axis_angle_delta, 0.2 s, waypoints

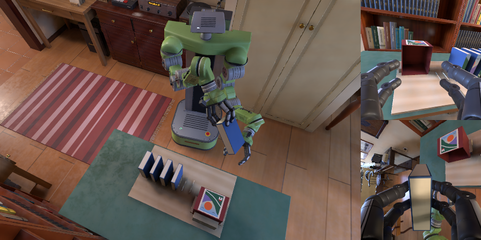R 602 183 434, 55 56 -63, -6 -72 -69, 27, tips 18 -21 146, 18 22 146, -18 22 146, -18 -21 146. L 626 279 165, 92 -37 -9, -36 -93 8, 71, tips 18 43 147, 18 -44 147, -18 -44 147, -18 44 147. Base. Camera 1097 122 1199, -51 -14 -85, -24 97 -1

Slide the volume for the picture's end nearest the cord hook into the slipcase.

right position: 0.0 -0.1 0.2; rotation: 0.92 0.30 -0.23 0.2; gripper: 1.2; thumb: 0.0 2.8 -1.3; index: 0.0 -4.0 -2.3; middle: 0.0 -4.0 -2.3; ring: 0.0 3.9 -2.1
left position: 3.8 -15.5 -5.0; rotation: -0.03 0.54 0.84 17.7; gripper: 3.6; thumb: 0.0 -1.6 0.0; index: 0.0 1.6 0.0; middle: 0.0 1.6 0.0; ring: 0.0 -1.5 0.0
base: 0.0 0.0 0.0
